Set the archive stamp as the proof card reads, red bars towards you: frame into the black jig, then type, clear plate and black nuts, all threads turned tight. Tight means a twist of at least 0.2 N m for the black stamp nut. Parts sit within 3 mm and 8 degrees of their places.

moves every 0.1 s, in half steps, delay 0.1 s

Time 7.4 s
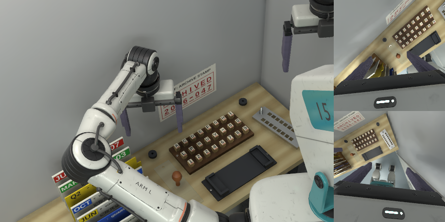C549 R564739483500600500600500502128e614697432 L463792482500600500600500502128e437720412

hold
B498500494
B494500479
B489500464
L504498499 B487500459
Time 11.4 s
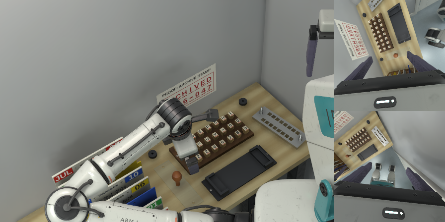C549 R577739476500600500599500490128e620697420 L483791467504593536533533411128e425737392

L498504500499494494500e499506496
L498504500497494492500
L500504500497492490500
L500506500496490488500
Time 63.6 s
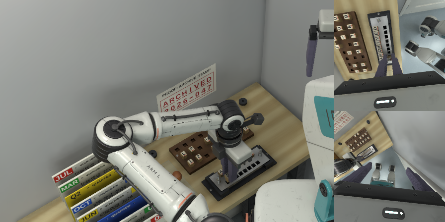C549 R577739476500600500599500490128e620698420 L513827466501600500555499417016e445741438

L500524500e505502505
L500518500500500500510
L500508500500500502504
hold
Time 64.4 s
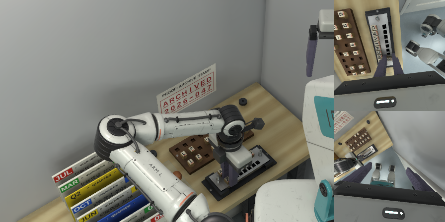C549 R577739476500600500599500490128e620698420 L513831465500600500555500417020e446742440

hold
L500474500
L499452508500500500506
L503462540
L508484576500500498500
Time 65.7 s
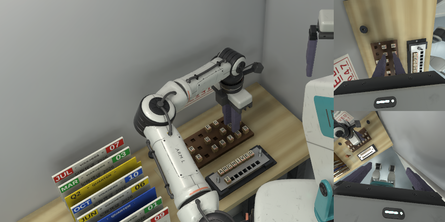C549 R577739476500600500599500490128e620698420 L518827511501600499555498417026e468744455

L500524516
L501534506502500500474
L500524500
L500508500
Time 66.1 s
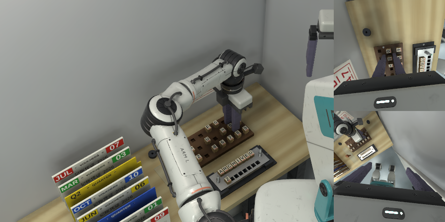C549 R577739476500600500599500490128e620698420 L518832515500600500555500417026e472747458

hold
hold
hold
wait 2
L500470500
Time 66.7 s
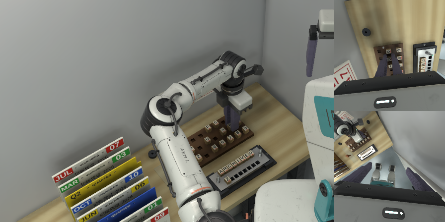C549 R577739476500600500599500490128e620698420 L518832515500600500555500417016e472748458

L499442494
L497450462e473466481
L497476428e454466470
L496490406
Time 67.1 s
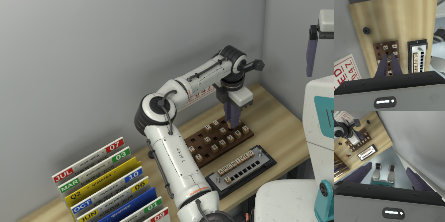C549 R577739476500600500599500490128e620698420 L518824509500600501555501417016e469743455

L494496394
L494500390
L494502392e455490463
L495504398e461492467
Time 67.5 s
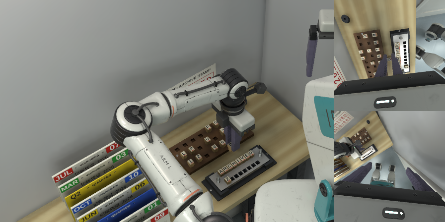C549 R577739476500600500599500490128e620698420 L516823486500600501555501417016e456739447

L496508408e468498472
L498516436
L499522464
L500516486
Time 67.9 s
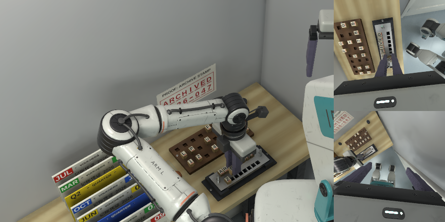C549 R577739476500600500599500490128e620698420 L516824470500600501555501417016e449738441

L499506496498502500500
hold
hold
L500512502
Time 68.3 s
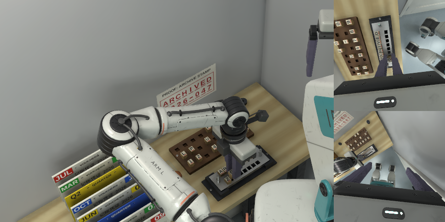C549 R577739476500600500599500490128e620698420 L515827468500600500555500416016e448739441

L500522500
L500522500
L500518500500500500510
L500510500500500500504
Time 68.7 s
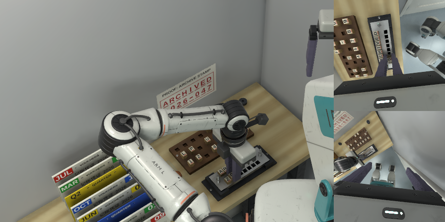C549 R577739476500600500599500490128e620698420 L516831468500600500555500416016e449741442

hold
L500500500
hold
hold
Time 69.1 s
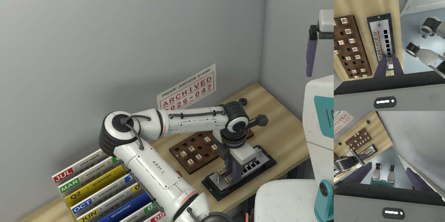C549 R577739476500600500599500490128e620698420 L516831468500600500555500416020e449741442

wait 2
L500474502
L497450504500500500506
L476458519
L453478538500498500500e475500475
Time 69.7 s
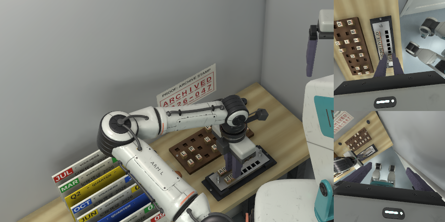C549 R577739476500600500599500490128e620698420 L515825469500600500554500416020e448740441

L438492552e475504475
L433500555e479510480
L434512553e482516486
L440524548e489516493
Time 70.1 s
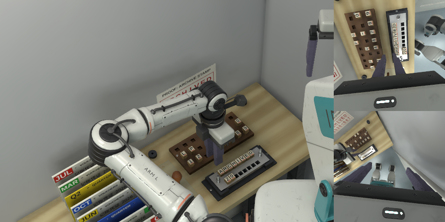C549 R577739476500600500599500490128e620698420 L503823479501600500555499417026e443741436

L456524536
L477522521
L491526509
L498532502502500500474
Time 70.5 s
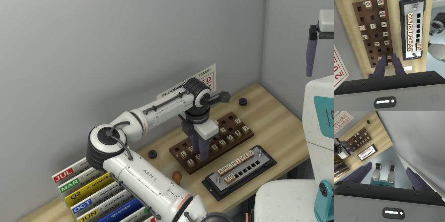C549 R577739476500600500599500490128e620698420 L493829487501600499555499417026e441744435

L500524500
hold
hold
hold
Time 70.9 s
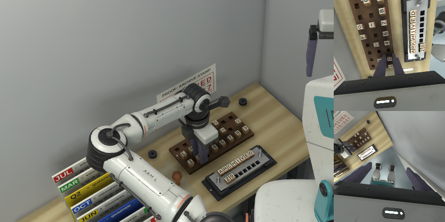C549 R577739476500600500599500490128e620698420 L493833487501600500555500417016e441746435

hold
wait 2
L500470500
L506444497
L528452482
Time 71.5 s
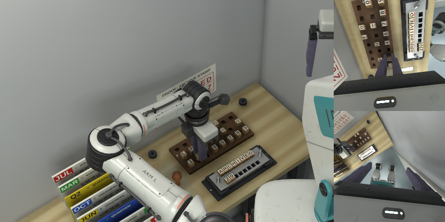C549 R577739476500600500599500490128e620698420 L493830487501600500555500417016e441745435

L554476467498500502500e518476514
L573490456e527476523
L580496451e530484526
L577502454e532484526
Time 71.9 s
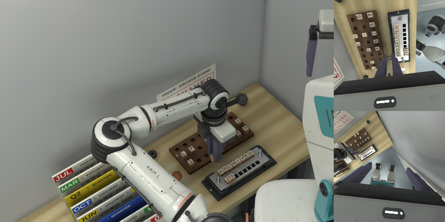C549 R577739476500600500599500490128e620698420 L506823479499600500555501417016e444740437

L567508457
L546516468
L523522479
L509516489
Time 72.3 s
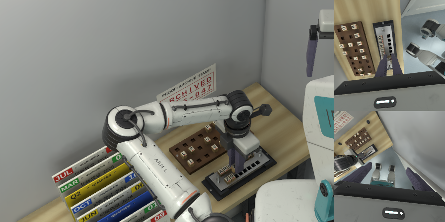C549 R577739476500600500599500490128e620698420 L518825471499600500555500417016e451738443

hold
hold
hold
L500510500
L500522500
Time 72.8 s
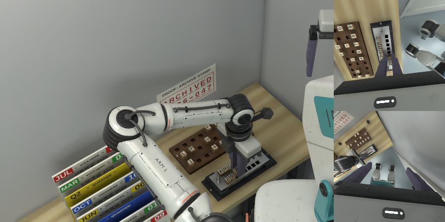C549 R577739476500600500599500490128e620698420 L519827470500600500555500417016e452739443

L500524500
L500518500500502500510
L500508502500502500504
hold
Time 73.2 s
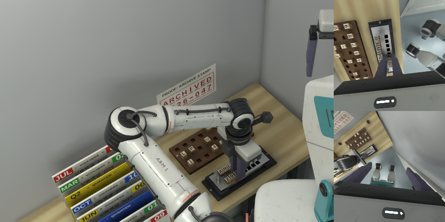C549 R577739476500600500599500490128e620698420 L519831470500600500555500416016e452741445

L500500500
hold
hold
hold
